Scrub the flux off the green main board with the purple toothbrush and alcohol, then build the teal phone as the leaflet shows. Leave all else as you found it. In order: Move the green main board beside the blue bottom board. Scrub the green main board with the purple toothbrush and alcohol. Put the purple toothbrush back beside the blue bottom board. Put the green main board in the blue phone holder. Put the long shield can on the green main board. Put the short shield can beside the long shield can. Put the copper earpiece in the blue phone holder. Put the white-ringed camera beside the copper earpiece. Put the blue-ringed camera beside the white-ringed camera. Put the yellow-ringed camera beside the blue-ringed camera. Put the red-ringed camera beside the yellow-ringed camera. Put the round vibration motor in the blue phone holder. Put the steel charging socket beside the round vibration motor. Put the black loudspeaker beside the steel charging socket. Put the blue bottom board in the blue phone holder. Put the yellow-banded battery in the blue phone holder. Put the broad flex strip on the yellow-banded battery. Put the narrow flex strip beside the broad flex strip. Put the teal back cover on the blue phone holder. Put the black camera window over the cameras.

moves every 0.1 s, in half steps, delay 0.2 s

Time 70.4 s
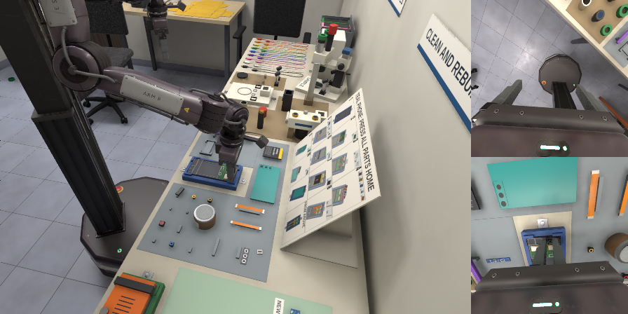C543 R495656402500600500476500403012e416566392 L428608515500600500531500405110e338558520

hold
hold
R500502500
R500506500
R497510500
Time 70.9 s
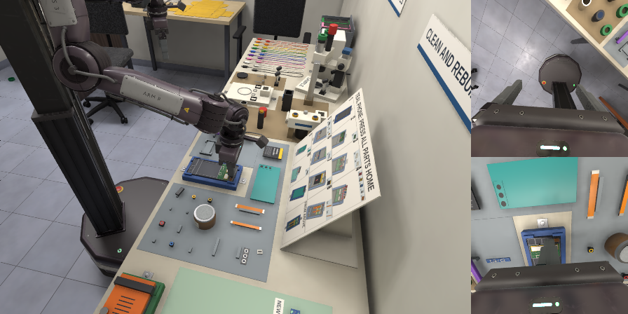C543 R495656402500600500476500403000e416566392 L428608515500600500531500405110e338558520

R497510500
R497512500
R497514500
hold
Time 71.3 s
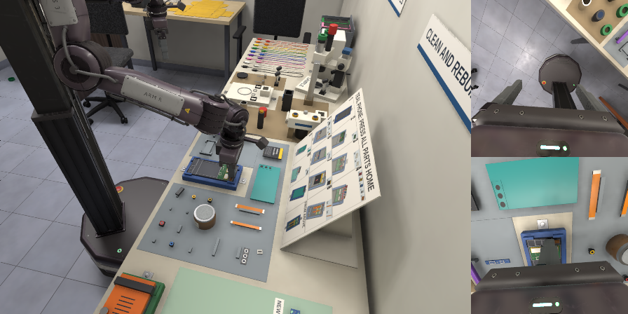C543 R495657402500600500476500403000e417565392 L428608515500600500531500405110e338558520

hold
R494492498500500500520
R489472489
R472466461
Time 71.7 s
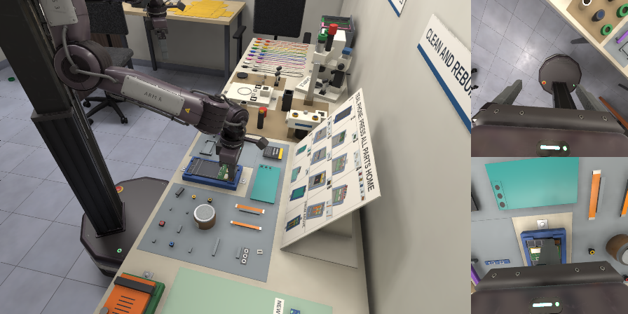C543 R495657402500600500476500403000e417565392 L428608515500600500531500405110e338558520

R453474436
R444486422
R443494416
R443498416
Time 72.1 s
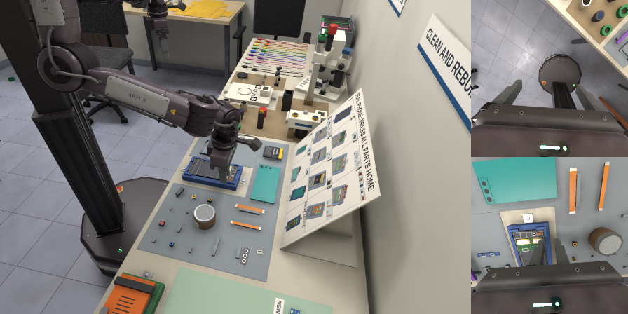C543 R488652392500600500476500403020e409565390 L428608515500600500531500405110e338558520

R445498417
R445498417
R445498417
R442498418
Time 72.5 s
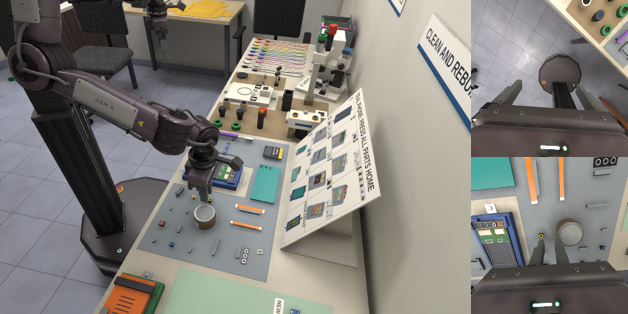C543 R476652373500600500476500403020e400563385 L428608515500600500531500405110e338558520

R442500418
R447506421
R452512428
R462524448
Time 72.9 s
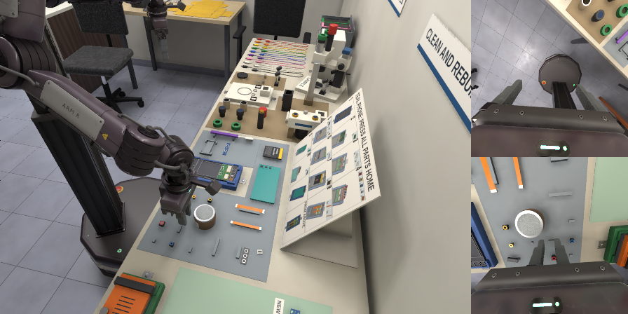C543 R464652355500600500476500403020e394559379 L428608515500600500531500405110e338558520

R478532470
R489522489
R497506498
hold
